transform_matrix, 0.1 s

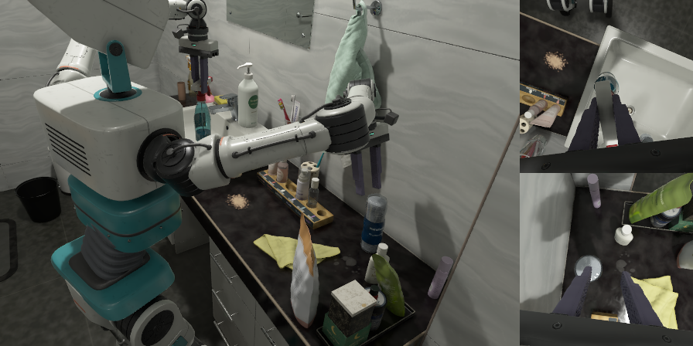R 498 -451 232, -5 -30 -95, -94 34 -6, 49. L 488 200 354, -1 0 -100, -19 98 0, 21. Base. Camera -342 -742 778, 67 53 -52, 64 -77 3
right matrix: -0.344 -0.938 -0.052 0.498 -0.891 0.343 -0.297 -0.451 0.296 -0.056 -0.953 0.232; gripper: 0.049
left matrix: -0.981 -0.193 -0.007 0.488 -0.193 0.981 -0.003 0.200 0.007 -0.001 -1.000 0.354; gripper: 0.021
base: 0.000 0.000 0.000

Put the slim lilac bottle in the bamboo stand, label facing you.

right matrix: -0.313 -0.947 -0.068 0.496 -0.880 0.316 -0.354 -0.506 0.357 -0.051 -0.933 0.222
left matrix: -0.981 -0.193 -0.007 0.488 -0.193 0.981 -0.002 0.200 0.007 -0.001 -1.000 0.354; gripper: 0.017
